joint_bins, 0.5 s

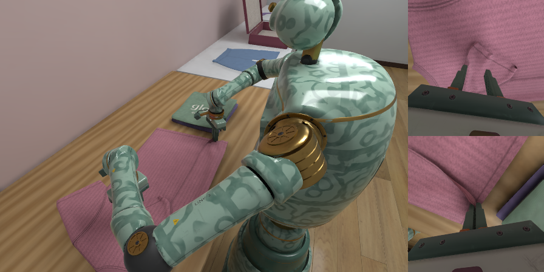R joints 57 56 -80 120 90 -97 49, 363 -243 26, -1 0 -100, 70 -71 -1, 2. L joints 64 48 -71 99 102 -106 62, 470 256 66, -1 0 -100, -34 -94 1, 40. Torso joints 338. Base. Camera 103 625 725, 27 -75 -61, -94 -35 2

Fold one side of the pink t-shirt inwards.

128 128 128 128 128 128 128 0 131 114 129 106 126 127 105 92 128 128 128 128
